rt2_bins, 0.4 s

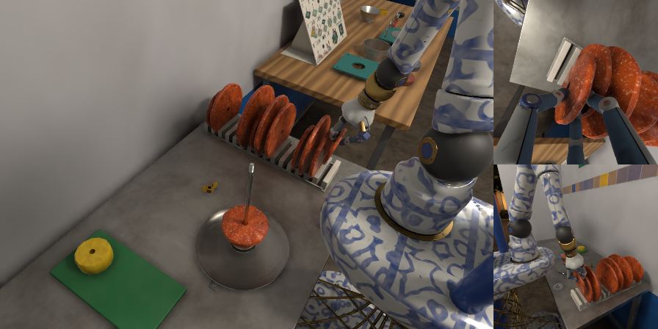R 293 -223 168, 28 -1 -96, 96 -1 28, 5, tips 0 -19 146, 6 3 146, -5 3 146. Base. Camera 173 558 767, 33 -62 -71, -85 -53 7

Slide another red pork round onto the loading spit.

0 127 103 196 131 129 132 231 128 128 128 128 128 128 128 128 128 128 128 128
